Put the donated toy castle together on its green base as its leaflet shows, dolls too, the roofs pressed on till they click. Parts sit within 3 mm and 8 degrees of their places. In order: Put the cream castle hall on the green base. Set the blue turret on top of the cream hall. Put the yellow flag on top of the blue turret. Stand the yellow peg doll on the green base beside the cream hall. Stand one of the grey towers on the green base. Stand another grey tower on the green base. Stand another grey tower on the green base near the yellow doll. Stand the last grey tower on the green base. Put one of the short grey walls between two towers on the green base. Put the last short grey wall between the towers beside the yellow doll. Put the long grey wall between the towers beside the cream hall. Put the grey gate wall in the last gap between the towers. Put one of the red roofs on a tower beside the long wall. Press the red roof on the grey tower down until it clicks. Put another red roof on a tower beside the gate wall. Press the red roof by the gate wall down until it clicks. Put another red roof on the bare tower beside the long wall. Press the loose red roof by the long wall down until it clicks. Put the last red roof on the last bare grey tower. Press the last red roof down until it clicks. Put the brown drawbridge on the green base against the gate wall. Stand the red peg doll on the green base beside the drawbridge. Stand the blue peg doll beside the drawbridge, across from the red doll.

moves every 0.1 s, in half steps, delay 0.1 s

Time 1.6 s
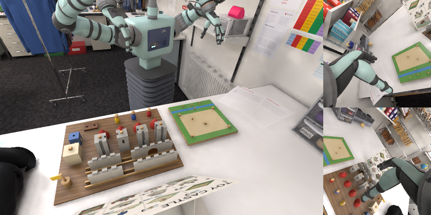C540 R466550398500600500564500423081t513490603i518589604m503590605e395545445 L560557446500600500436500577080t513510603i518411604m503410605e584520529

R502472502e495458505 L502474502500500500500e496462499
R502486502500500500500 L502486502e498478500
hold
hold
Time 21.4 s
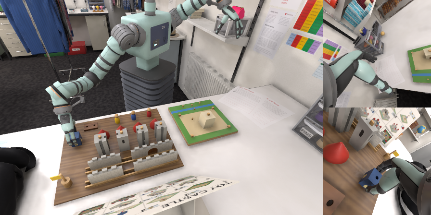C540 R409641362500600500532500405049t513508604i518570605m504570605e404621452 L580553451500600500418500557080t513510603i518411604m503410605e580513537

Rt500504500i500495500m500495500
Rt500504500i500495500m500495500
Rt500504500i500495500m500495500
Rt500502500i500499500m500499500
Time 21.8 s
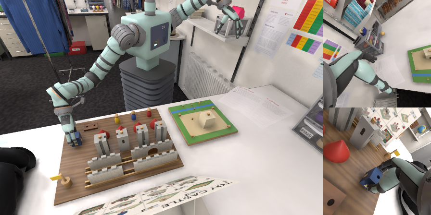C540 R409643362500600500532500405038t513513605i518563606m504563605e404622452 L580553451500600500418500557080t513510603i518411604m503410605e580513537

Rt500506499i500497499
Rt500511498i500495499m500498499
Rt501511498i500494499m500497499
Rt501511499i500492499m500495499
hold
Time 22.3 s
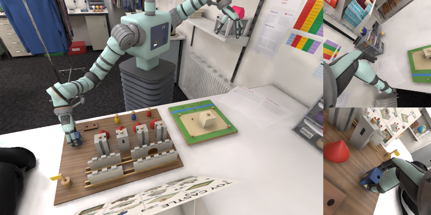C540 R409643362500600500532500405036t513515604i518563605m504563605e404622452 L580553451500600500418500557080t513510603i518411604m503410605e580513537

R502494502
R502482502t501512498
R502462502e490488490
R508434502e480476484
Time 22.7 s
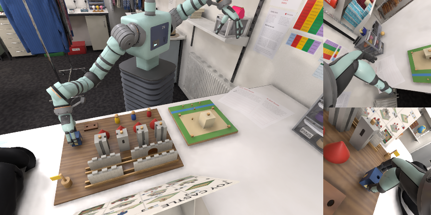C540 R410641362500600500532500405036t513514605i518562605m504562605e404621452 L580553451500600500418500557080t513510603i518411604m503410605e580513537

R518412502e470462478
R538406503e468454474
R560410503e472452466
R578424501e483458460
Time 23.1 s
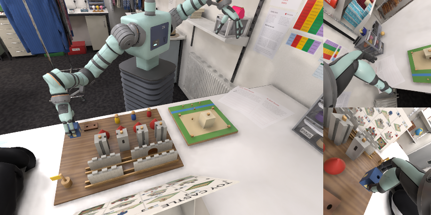C540 R414625362500600500532500405036t513514605i518562605m504563605e398614447 L580553451500600500418500557080t513510603i518411604m503410605e580513537

R592442501e493466456
R604458499e503470452
R608472500e511474448
R608482502e519478446
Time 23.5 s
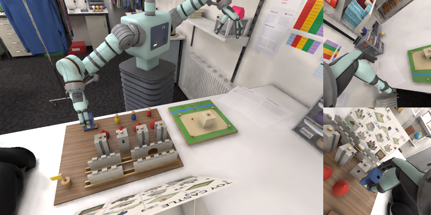C540 R434612361499600500532500405036t513514605i518562605m504563605e396606438 L580553451500600500418500557080t513510603i518411604m503410605e580513537

R610488504e525480444
R612490506e531478440
R612492508e535474438
R610492512e539472439
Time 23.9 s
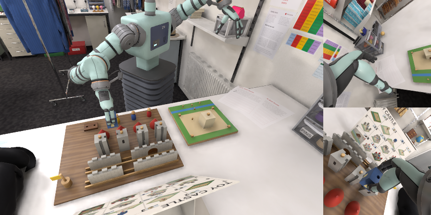C540 R458610361499600500532500405036t513514605i518562605m504563605e401600426 L580553451500600500418500557080t513510603i518411604m503410605e580513537

R610492514e545468439
R610492518500498498500e551466439
R610490522e561464439
R608492526e571466441
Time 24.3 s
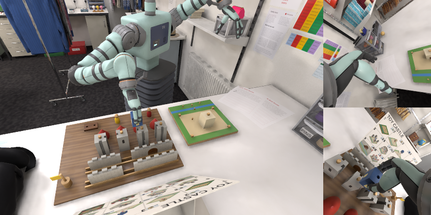C540 R482609364499600500532500405036t513514605i518562605m504563605e410592411 L580553451500600500418500557080t513510603i518411604m503410605e580513537

R608490530e575476447
R606490533e587488453
R606490535e597500461
R607492540e604510469
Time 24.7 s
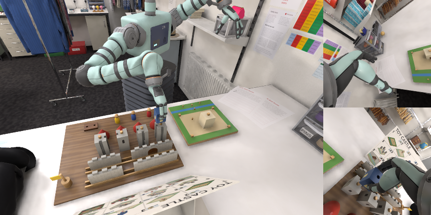C540 R505608369499600500532500405036t513514605i518562605m504563605e427586399 L580553451500600500418500557080t513510603i518411604m503410605e580513537

R605492543e608512478
R605492547e610512486
R603492549e610510494
R601494551e610510504
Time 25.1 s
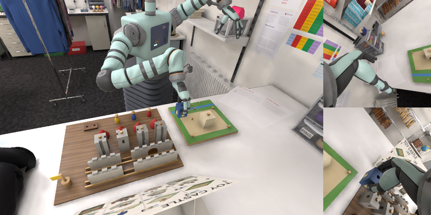C540 R528608378499600500532501405036t513514605i518562605m504563605e450588394 L580553451500600500418500557080t513510603i518411604m503410605e580513537

R601500551
R599510549
R593520547
R573532537
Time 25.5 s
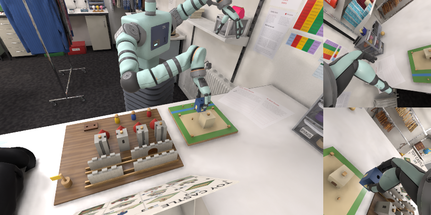C540 R550609388499600500532501405036t513514605i518562605m504563605e474589396 L580553451500600500418500557080t513510603i518411604m503410605e580513537

R550540527
R524536516
R506524508
R500512504
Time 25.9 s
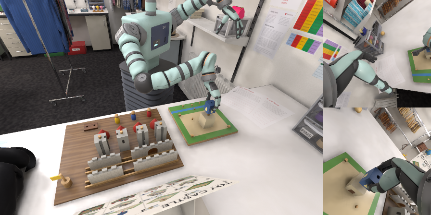C540 R562616393499600500532501405036t513514605i518562605m504563605e484593401 L581553451500600500418500557080t513510603i518411604m503410605e580512537

R498502502
hold
hold
hold
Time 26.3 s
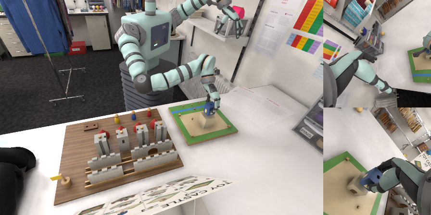C540 R562619393500600500532500405036t513514605i518562605m504563605e484595401 L580553451500600500418500557080t513510603i518411604m503410605e580512537

R500498502
R500502502
R500506502
R498506502
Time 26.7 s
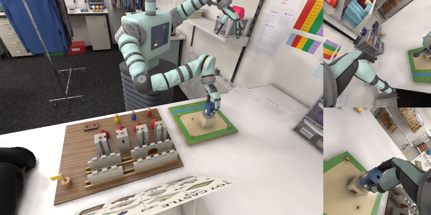C540 R563620393500600500532500405036t513514605i518562605m504563605e484595401 L580553451500600500418500557080t513510603i518411604m503410605e580513537

R498506504
R500508504
R500508502
R498506502
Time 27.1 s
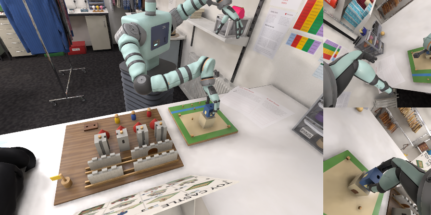C540 R563622393500600500532500405036t513514605i518562605m504563605e483596402 L580553451500600500418500557080t513510603i518411604m503410605e580513537

R498504504
hold
hold
R500496502t501510499i499494499
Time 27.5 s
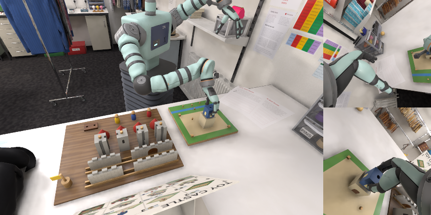C540 R563624393500600500532500405036t513514605i518562605m504563605e483596402 L580553451500600500418500557080t513510603i518411604m503410605e580513537

Rt500504500i500497500m500498500
R498494504t500499500i500501500m500501500
hold
R500494502t500499500i500502500m500502500
R500490502t500498500i500502500m500503500
R498478504t500496500i500505500m500505500
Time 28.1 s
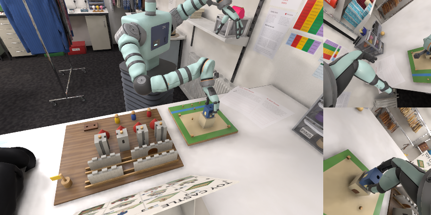C540 R563623393500600500532500405039t513512605i518564606m504564606e483596402 L580553451500600500418500557080t513510603i518411604m503410605e580513537

R496466502t500495500i500506500m500505500
R488446496t500497500
R476434490t500499500
R450448477
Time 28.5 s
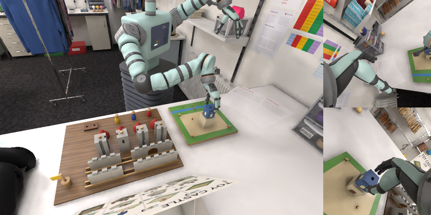C540 R562616392500600500532500405049t513508605i518570606m503569606e483593401 L580553451500600500418500557080t513510603i518411604m503410605e580513537

R426470465
R413490457e418502481
R407502453
R407506451
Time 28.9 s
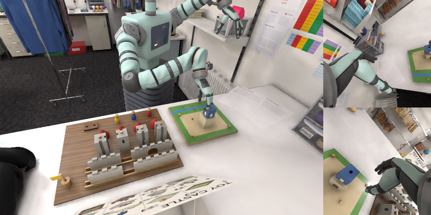C540 R548609385501600500533500405050t513508605i518570606m503570606e470590396 L580553451500600500418500557080t513510603i518411604m503410605e580513537

R407506453
R407508455
R409506453e406494511
R409506453e410494517
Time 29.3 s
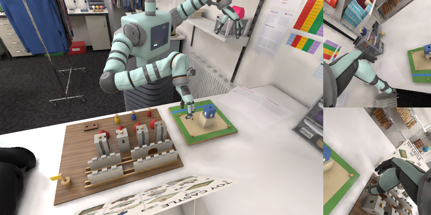C540 R527612374501600500533500405050t513508605i518570606m503570606e447589395 L580553450500600500418500557080t513510603i518411604m503410605e580513537

R407508453e412490523
R407506453e416488527
R407506453e422492531
R407508455e432500533
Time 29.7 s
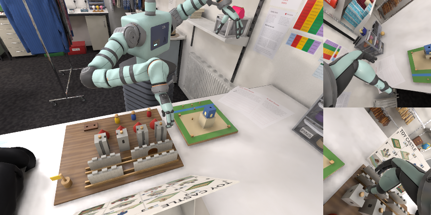C540 R509613364500600500533500406050t513508605i518570606m503570606e427587400 L580553451500600500418500557080t513510603i518411604m503410605e580513537

R409506455e444506533
R409506453
R409508453
R407508455
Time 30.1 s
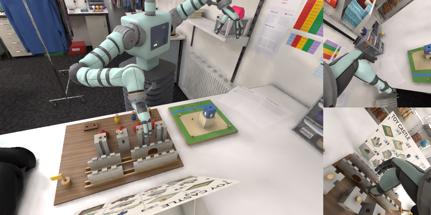C540 R486616352501600501533500406050t513508605i518570606m503570606e413588407 L580553451500600500418500557080t513510603i518411604m503410605e580513537

R407508455
R407506453
R409508455
R409508455e492516514
